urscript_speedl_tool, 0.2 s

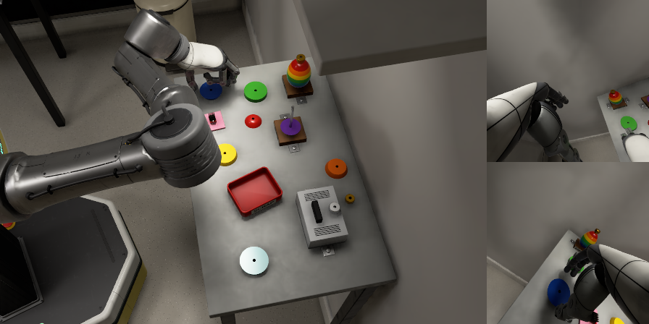R -93 927 758, 1 100 1, 98 -1 18, 63, tips 12 11 134, 26 90 136, 7 91 135, -11 44 71. L -77 657 852, 0 100 0, -88 0 -48, 104, tips 9 10 133, 25 -112 135, 7 -113 135, -11 -113 131. Base. Camera 969, -1 87 50, 100 1 0

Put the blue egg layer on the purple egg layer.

speedl(in_tool([0.001, -0.006, 0.063, 0.00, 0.00, 0.00]), a=5) # right
rq_move(99) # right
set_thumb([0.000, 0.000, 0.000]) # right
set_index([0.000, 0.000, 0.000]) # right
set_middle([0.000, 0.000, 0.000]) # right
set_ring([0.000, 0.000, 0.000]) # right
speedl(in_tool([0.000, 0.000, 0.000, 0.00, 0.00, 0.00]), a=5) # left
rq_move(0) # left
set_thumb([0.000, 0.000, 0.000]) # left
set_index([0.000, 0.000, 0.000]) # left
set_middle([0.000, 0.000, 0.000]) # left
set_ring([0.000, 0.000, 0.000]) # left
set_base([0.000, 0.000, 0.00])
